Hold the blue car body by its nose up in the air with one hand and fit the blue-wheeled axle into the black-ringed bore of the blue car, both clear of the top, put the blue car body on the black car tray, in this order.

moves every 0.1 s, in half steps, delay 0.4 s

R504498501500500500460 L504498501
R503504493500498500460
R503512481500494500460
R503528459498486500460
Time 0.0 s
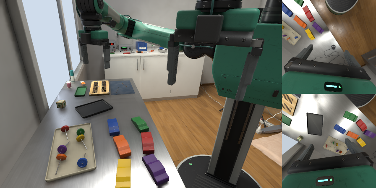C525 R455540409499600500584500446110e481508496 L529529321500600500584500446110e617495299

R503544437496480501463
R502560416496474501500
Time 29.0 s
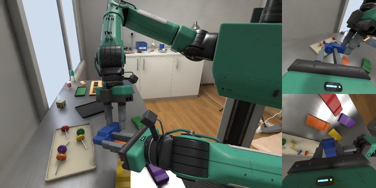C525 R481575355507593463586476454040e473490462 L478574339415523547549500587029e618568305

R501498504 L506496501
R494500511498502500500 L514494498
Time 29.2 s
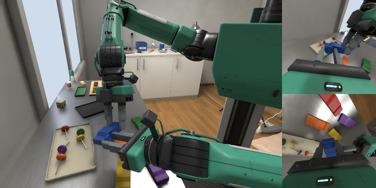C525 R481575355507593463586476455040e473490462 L478575339415523547548499588040e617568305

R481502532500504502500 L527490489
R469504556502508502500 L541486481
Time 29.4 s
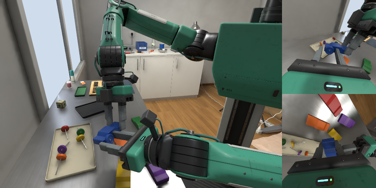C525 R481575355507593464586476455040e473490462 L478575339415524547548499588043e617567305

R459506580503510504500 L552484473
R456506599503512504500 L556482474
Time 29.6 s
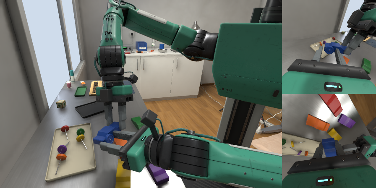C525 R481575355507593463586476455040e473490462 L479574339415524547548499588044e618567305

R457506607503514504500e521624622 L547484480
R464506599503512504500 L532488486
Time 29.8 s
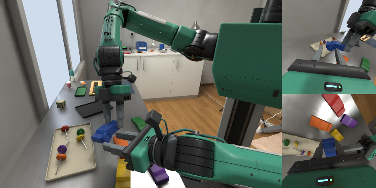C525 R479576358506593463585476454040e473492465 L480574339415524547548499588044e620567303

R467508591503510504500e539682585 L519492491500502500500
R461508596505512505500 L511496494
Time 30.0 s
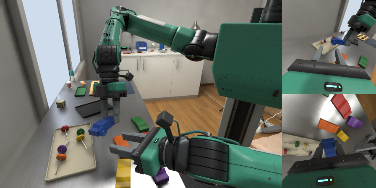C525 R474577368503593464583478450040e474497475 L487572335415524547548499588044e625567300

R456508613505514505500
R455506617505514505500
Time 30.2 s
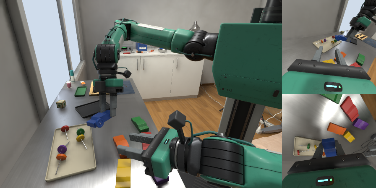C525 R470577379501593464581478445040e476510489 L491571333415524547548500588044e629566297

R453508619505514505500e572590545 L502496502
R453508618505514505500e568562541
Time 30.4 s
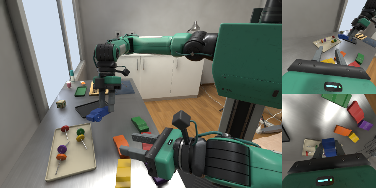C525 R466578389498593464579480443040e480531498 L492570332415524547548500588044e631566296

R453508618505514505500 L504498499
R456512611505516505500
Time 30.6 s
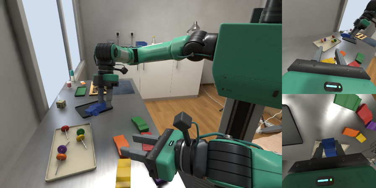C525 R461579400495594465577481439040e488549504 L493571331415524547548499587044e632567296

R460518600505514505500
R471528578505512503500 L502498502
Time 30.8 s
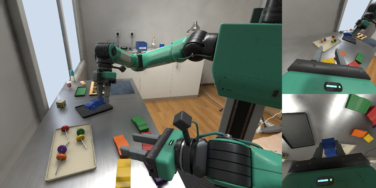C525 R457580413492594467574483435040e496560509 L493570332415524547549500587044e632567296

R479536554503512504500
R489532530503510504500
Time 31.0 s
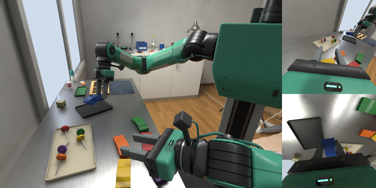C525 R452582425489594469571485431040e504566512 L493570332415524547549500587044e632567296

R498526512
R502514502
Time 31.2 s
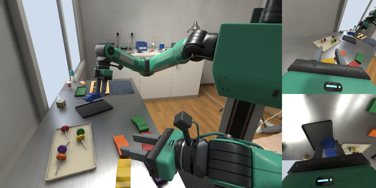C525 R448584435486595470567487427040e510570515 L493570332415524547549500587044e632567296

hold
hold
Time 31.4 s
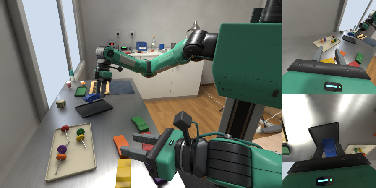C525 R446588439484595472564488424040e514572517 L493570332415524547549499587044e632567296

R502496502
hold
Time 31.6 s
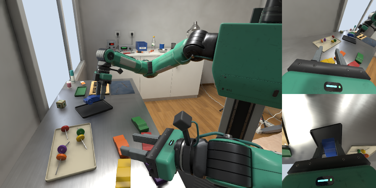C525 R446591440484595473564489424040e515573517 L493570332415524547549499587044e632567296

R500506498
R497520492
R494532491
R497538492498498502500
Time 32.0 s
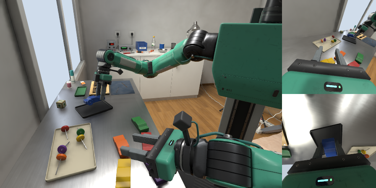C525 R446591440484595473564489424040e516573517 L493570332415524547549499587044e632567296

R499534496e507502503
R502520500e503498504
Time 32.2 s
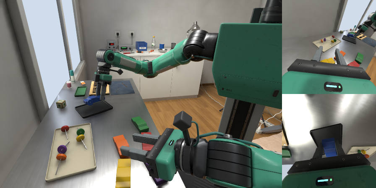C525 R446591440484595473564489424040e516574517 L493570332415524547549500587044e632567296

R502506502e498498500
Re498500498
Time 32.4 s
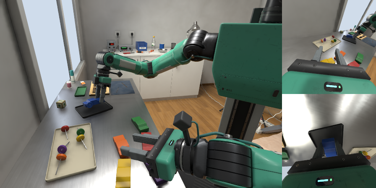C525 R445595439484595473564489424040e516574517 L493570332415524547549499587044e632567296

hold
hold
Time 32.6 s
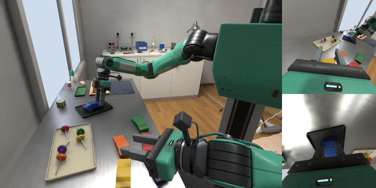C525 R445599438484595472564489424040e517575517 L493570332415524547549499587044e632567296

R502500500500500500514
hold
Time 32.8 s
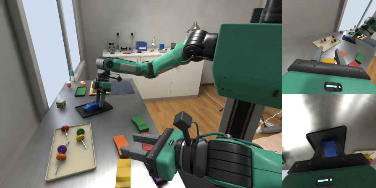C525 R445601438483595472564489424040e517575517 L493570332415524547549500587044e632567296

hold
hold
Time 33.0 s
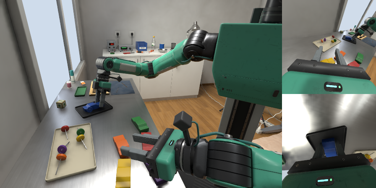C525 R445601438483595472564489424040e517574517 L493570332415524547549500587044e632567296

R502496502
R504484501
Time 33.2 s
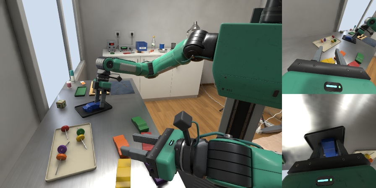C525 R444600438483595472564489424054e517574517 L493570332415524547549500587044e632567296

R502464500
R502438500
R502422500
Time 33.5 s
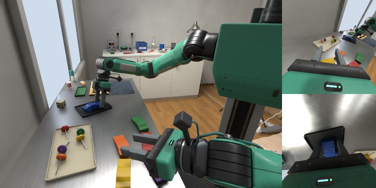C525 R444600438483595472564489424054e517574517 L493570332415524547549500587044e631567296

R502420500
R502430500
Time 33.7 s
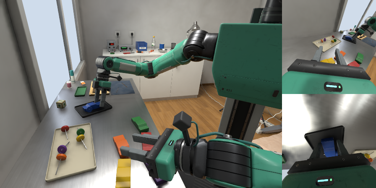C525 R445600438483595472564489424054e517574517 L493571332415524547549499587044e631567296

R502448502
R502466502
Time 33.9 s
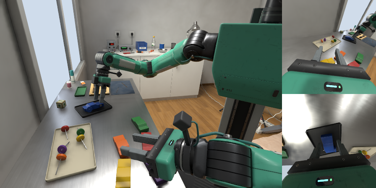C525 R445592438483595472564489424054e515573517 L493570332415524547549500587044e632567296

hold
hold
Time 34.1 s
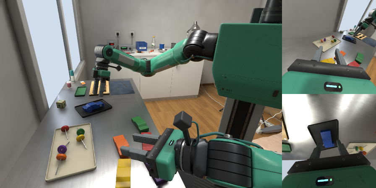C525 R444584438483594472564489424054e512571516 L493570332415524547549500587044e632567296

hold
hold
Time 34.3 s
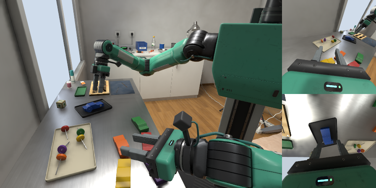C525 R445579438483595472564489424054e510569516 L493570332415524547549499587044e632567296

hold
hold
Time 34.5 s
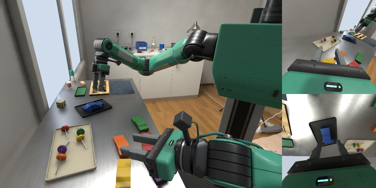C525 R445578438483595472564489424054e509569515 L493570332415524547549499587044e632567296

hold
hold
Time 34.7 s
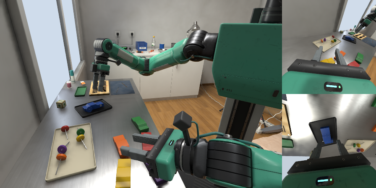C525 R444578438483595472564489424054e509569515 L493570332415524547549499587044e632567296

hold
hold
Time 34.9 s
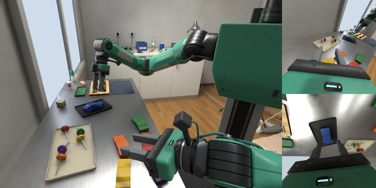C525 R445578438483595472564489424054e509569515 L493570332415524547549500587044e632567296

hold
hold
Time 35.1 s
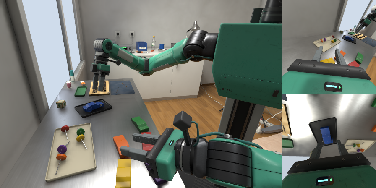C525 R445578438483595472564489424054e509569515 L493570332415524547549500587044e632567296

done
